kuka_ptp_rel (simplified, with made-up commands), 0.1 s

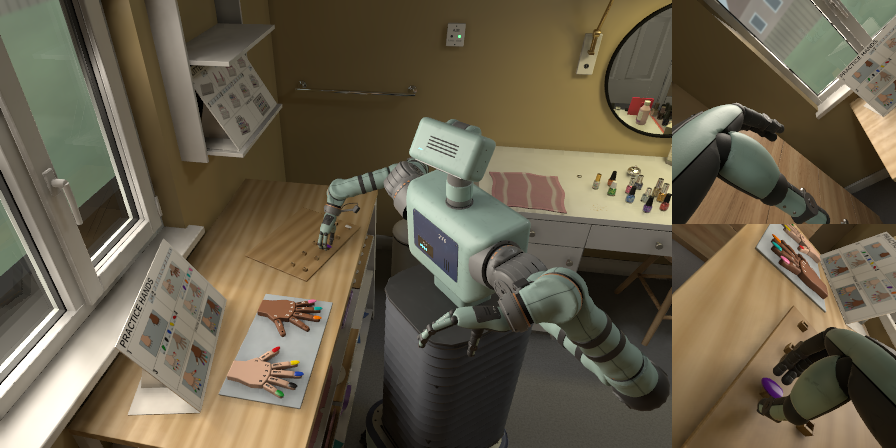R joints -49 46 34 107 120 -65 -53, 159 -518 808, 3 1 -100, 87 50 3, 26, tips 13 20 105, 18 59 106, 3 59 106. L joints -3 83 61 123 131 -89 36, 354 362 1250, 38 -18 -91, -82 38 -42, 81, tips 13 10 103, 18 -89 104, 3 -90 105. Torso joints 254. Base. Camera 783 802 1930, -37 -73 -58, -88 47 -3

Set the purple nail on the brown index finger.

R: GRIP(26.4)
